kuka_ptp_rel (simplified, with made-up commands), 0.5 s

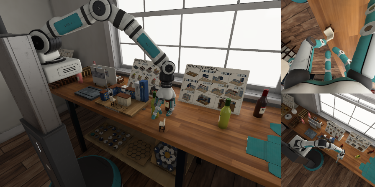R joints 61 63 76 -14 44 23, 320 -561 132, -17 -4 -98, 27 -96 0, 27, tips 0 -22 147, 112 -37 129, 13 18 146, -13 17 147, -112 -37 130. Torso joints 867. Base. Camera -323 -886 614, 71 54 -45, 58 -81 -6

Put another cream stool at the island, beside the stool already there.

PTP_REL {A1 0.02, A2 3.30, A3 -2.00, A4 -0.33, A5 -1.26, A6 0.44}
GRIP(27.9)
